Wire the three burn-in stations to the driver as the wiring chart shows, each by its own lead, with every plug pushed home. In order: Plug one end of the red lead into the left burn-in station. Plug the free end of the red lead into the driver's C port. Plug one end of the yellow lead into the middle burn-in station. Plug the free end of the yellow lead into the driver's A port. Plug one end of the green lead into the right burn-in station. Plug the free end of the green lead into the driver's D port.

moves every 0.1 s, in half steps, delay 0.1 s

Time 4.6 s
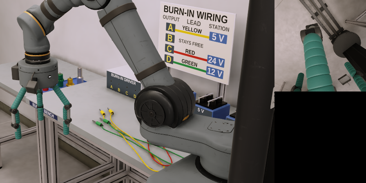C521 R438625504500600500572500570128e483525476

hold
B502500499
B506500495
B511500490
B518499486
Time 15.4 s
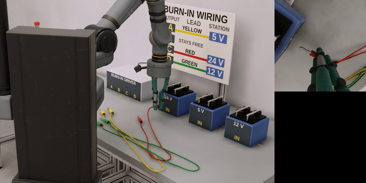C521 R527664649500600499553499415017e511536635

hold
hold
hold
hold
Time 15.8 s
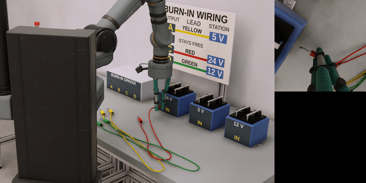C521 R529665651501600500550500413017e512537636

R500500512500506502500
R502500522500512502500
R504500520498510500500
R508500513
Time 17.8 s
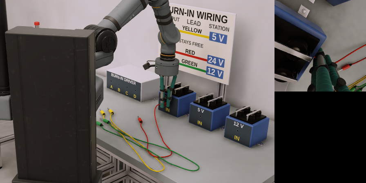C521 R535665660498600499544500410017e514542639

R502500498
hold
hold
R507500505
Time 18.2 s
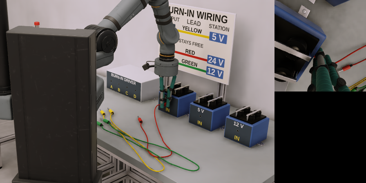C521 R535665660499600500544500410017e514541639

R514500510
R521500516
R529500523
R531500527
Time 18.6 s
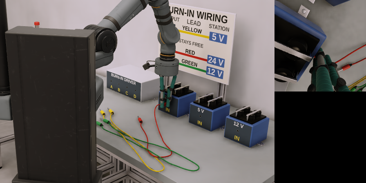C521 R535665660498600498544499410017e514543639

R536502528
hold
R533502527
R524502518
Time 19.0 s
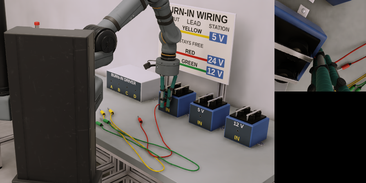C521 R535665660496600497544499410017e515544640

R514502510
R507500503
R502500500
R502500498
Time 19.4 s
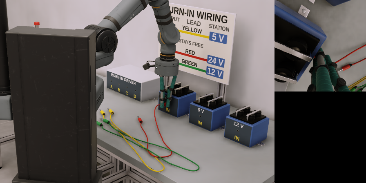C521 R535665660498600499544500410017e514542639

hold
hold
R500498498500500498514
R499500496500500498512
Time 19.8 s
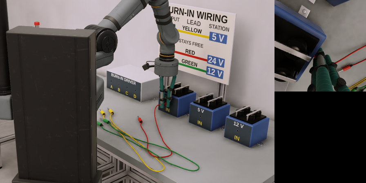C521 R535665660499600500544500410017e514541639

hold
hold
hold
hold
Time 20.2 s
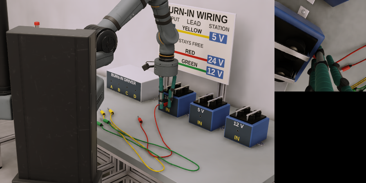C521 R535665659500600499544499410030e513541639

R500498500
R498496498
R495486497
R493470495500496500500
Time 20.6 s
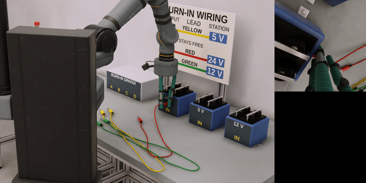C521 R535665659500600499544499410030e513541639

R490464490500488502500
R487468486500476502500
R483476485500468500500
R481484485498466500500
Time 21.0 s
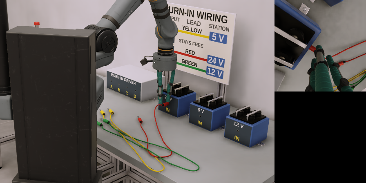C521 R533658657500600500553500415030e510535635

R481490483498464500500
R483494483500464500500
R483498483500464500500
R481502485500464502500
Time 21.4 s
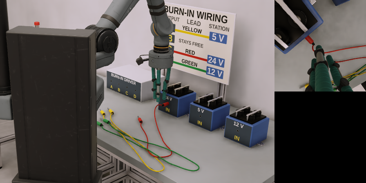C521 R529655653501600500574499433030e507531633

R479506485498466502500
R479508484498466500500
R481510483500464500500
R481512483500464500500
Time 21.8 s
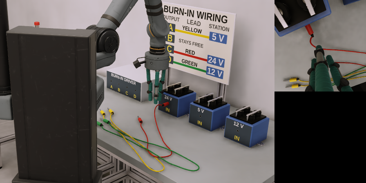C521 R524656650500600499590499456030e506530632

R479514485500464500500
R479514485500464500500
R479514485500466500500
R481516483500466502500
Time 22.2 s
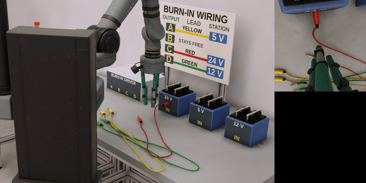C521 R520659646501600500598499483030e506530632

R483514485498470502500
R486510490498478500500
R489506496500486500500
R495502497500494500500
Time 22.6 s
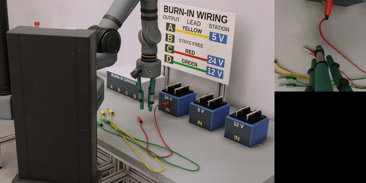C521 R516662643500600499600500505030e507531634

hold
hold
hold
R497506496
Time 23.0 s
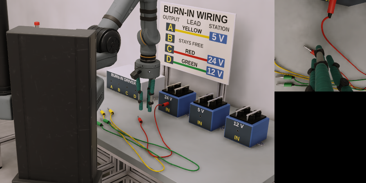C521 R516662643500600500600500508030e507531634

R493512493
R493514493
R495512495
R493512493e493512505
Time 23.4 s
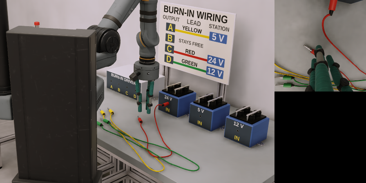C521 R514664642500600500600500508030e508533635

R488516490
R484524489500500500500
R488528488
R494530487
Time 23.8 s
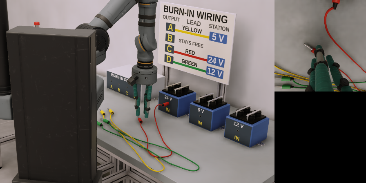C521 R512669640500600500600500508030e506537635

R497530492
R498524498
R500512502
hold
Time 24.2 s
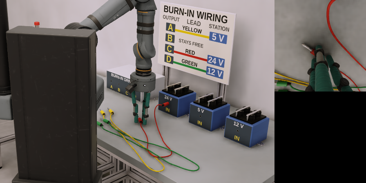C521 R511675638500600500600500508030e505543634

hold
R500500500
hold
R500500500500500500470
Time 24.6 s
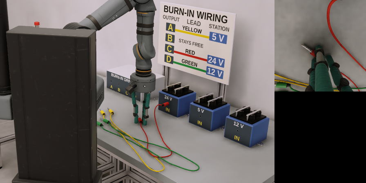C521 R511675638500600500600500508030e504544634

hold
R500502500
hold
hold
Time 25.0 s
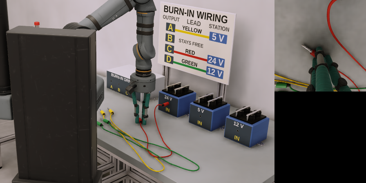C521 R511676638500600500600500508020e504544634

hold
hold
hold
hold
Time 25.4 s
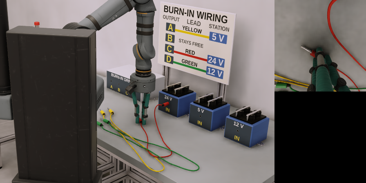C521 R511676638500600500600500508018e504544634

hold
R500500500
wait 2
R500470502500506500500
R499444504500514500500
R491452516500520500500
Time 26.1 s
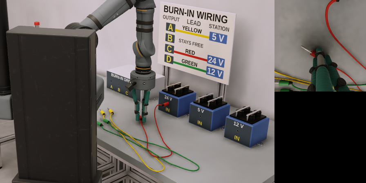C521 R511671639501600499600499505018e504541634

R479474532500522500500
R473484541500524500500
R468488546500526500500e486488533
R466494551502526502500
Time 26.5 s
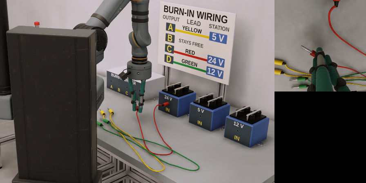C521 R507664647501600499599499487018e499533638

R460498558502530502500
R454496569502534502500e449504534
R446496575502536502500e442508537
R447492581502536500500
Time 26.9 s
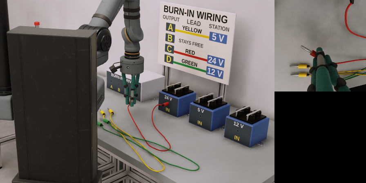C521 R498663660500600499593500464018e492533646

R452492582502536500500
R454492581502536500500
R452492582502536500500
R451492580502536500500
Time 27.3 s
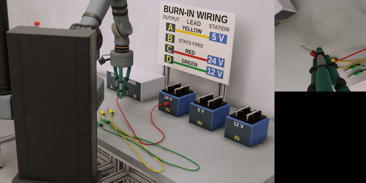C521 R487661678500600499579499439018e479535653

R459496578502536500500
R479506573502536500500
R500516565502532502500
R519522547502522502500
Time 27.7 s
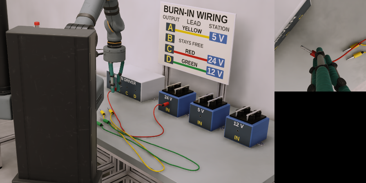C521 R480661695501600499559499420018e470540660

R526522530502514500500
R519512513
hold
hold
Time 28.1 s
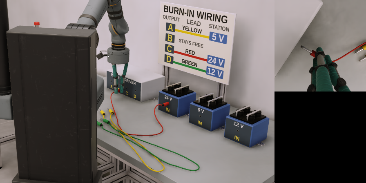C521 R484665701500600500552500414018e473547664

hold
hold
R500500512500502500500
R500500520
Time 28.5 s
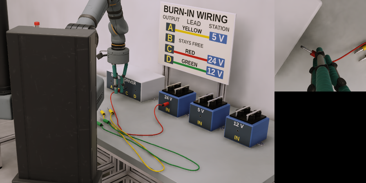C521 R484665701500600500552500414018e473547664

R501500518
R506500511
R510500510
R512500512
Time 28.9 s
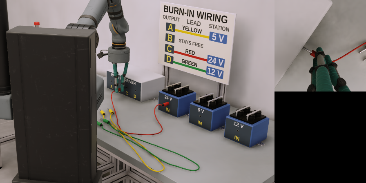C521 R484665704500600500551500414018e473549666

R517500515
R521502516
R524502520
R527502524
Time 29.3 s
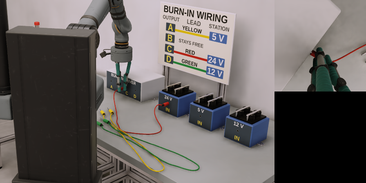C521 R487665707500600499551499414018e475551666

R532502529502500500500
R534502530
R529502525
R531504527
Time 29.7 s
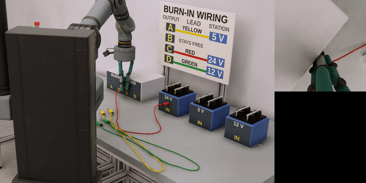C521 R490664709498600497551499414018e478555668

R532504529
R531504527
R522504518
R512502510
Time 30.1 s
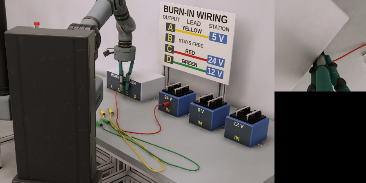C521 R490665709498600497551499414018e478556668

R507502505
R502502500
hold
hold
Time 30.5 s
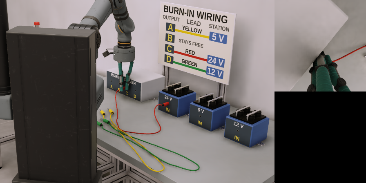C521 R490665709499600500551500414018e477553667

R502500500500502498515
R502500500500502498512
R500502498
hold
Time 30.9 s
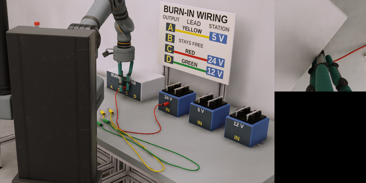C521 R489665709500600499551499414028e477553667

hold
R502498500
R500492498
R495476497500496502500
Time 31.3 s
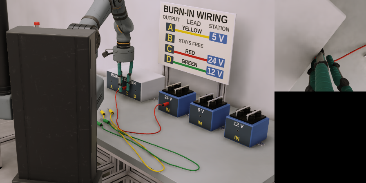C521 R489665709500600499550499414030e476553667

R491462494500492502500
R483462485500484500500
R476468478500472500500
R475476472498466500500
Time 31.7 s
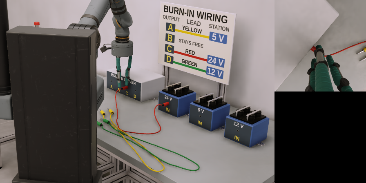C521 R487657706500600500559500419030e475547664

R480484469498466500500
R488494466498464500500
R493500463498464500500
R497504460500466500500
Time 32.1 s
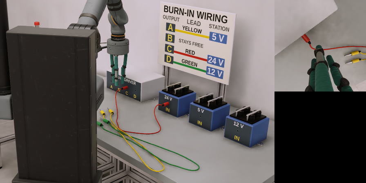C521 R483654699500600500579500438030e472540660

R498506458500466500500
R500510455498466500500
R500510457498466500500
R500510457498466500500
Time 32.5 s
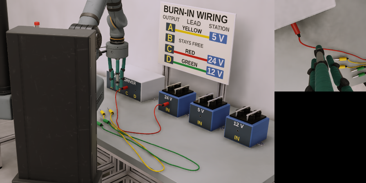C521 R483656690501600500592500461030e473536656

R500510455498466500500
R500512455498464502500
R502510457500464502500
R502510457500466500500
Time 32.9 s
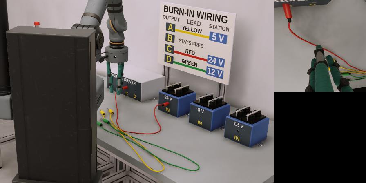C521 R483659680500600500599500488030e475534654

R500510455498466500500
R500510457498466500500
R501510459500468500500
R502508465500474500500
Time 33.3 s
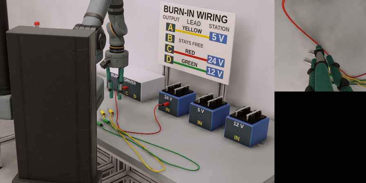C521 R483661670500600500599500515030e477532652

R501506473498480500500
R500504488498488500500
hold
hold
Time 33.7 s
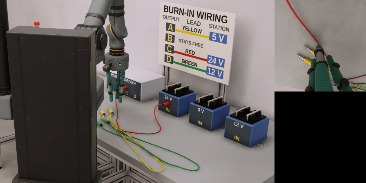C521 R483662666500600500596500528030e479532651

R500500500
R499502496
R492514487500502500500
R486528478
R486538476
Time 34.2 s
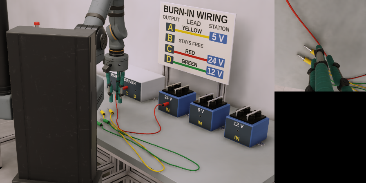C521 R483663665500600500596500527030e479533652

R488542478500502500500
R491538485e500532522
R497530494e498528513
R498518498
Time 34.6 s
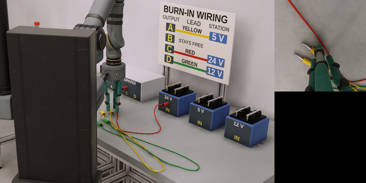C521 R480672660500600500597500525030e480540657

R498508500
hold
R502500500
hold
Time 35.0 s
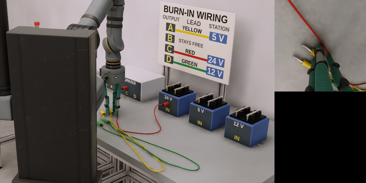C521 R480675660500600500597500526030e480542658

R500500500500500500470
hold
R500502500
hold
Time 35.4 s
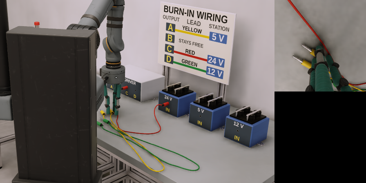C521 R480675660500600500597500525024e480542658

hold
hold
hold
hold
